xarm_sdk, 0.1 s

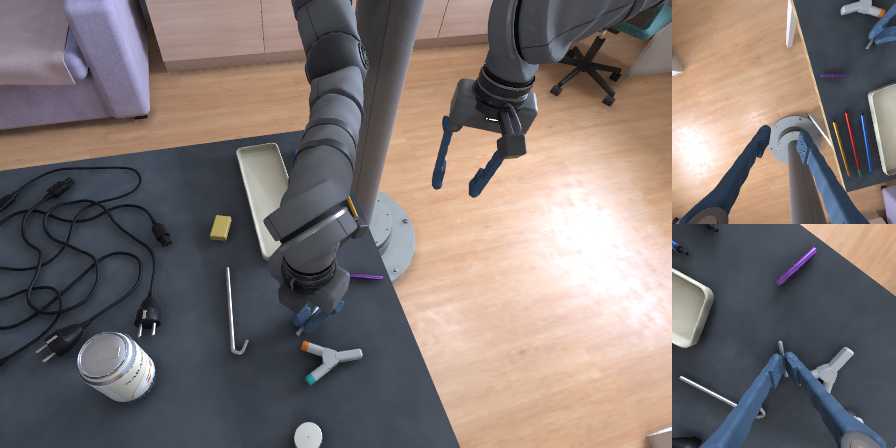R 644 -261 17, 0 0 -100, 68 74 0, 2. L 507 -9 161, 0 0 -100, -38 -92 0, 42. Camera 891 -301 608, -58 16 -80, 16 98 8
right.set_servo_cartesian([643.7, -261.1, 16.7, 179.7, 0.1, 137.4])
right.set_gripper_position(17)
left.set_servo_cartesian([507.5, -8.6, 160.8, -180.0, 0.2, -22.4])
left.set_gripper_position(288)

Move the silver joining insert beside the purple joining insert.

right.set_servo_cartesian([641.0, -259.8, 29.7, 179.8, 0.1, 137.4])
right.set_gripper_position(2)
left.set_servo_cartesian([511.8, -0.9, 141.8, -180.0, 0.2, -22.0])
